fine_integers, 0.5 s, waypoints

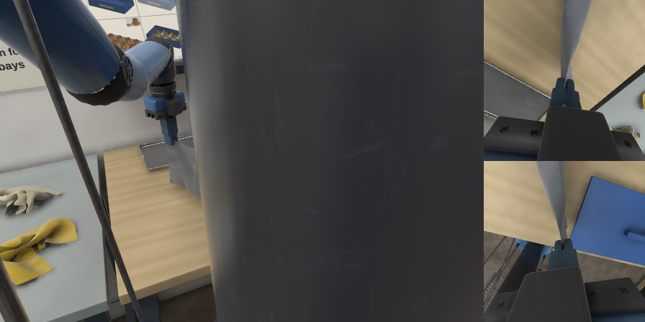R 392 -137 157, 0 0 -100, 46 -89 0, 2. L 613 -24 157, 0 0 -100, -45 89 0, 2. Base. Camera -201 89 500, 83 -32 -47, -38 -92 -5
39163,-13687,15739,-30527,-7384,-42,244,61333,-2387,15661,-7258,30549,21,242,0,0,0

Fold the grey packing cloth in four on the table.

35898,-12124,15675,-31249,-2906,86,0,60514,-7570,15664,-2854,31252,-27,29,-1,5,1
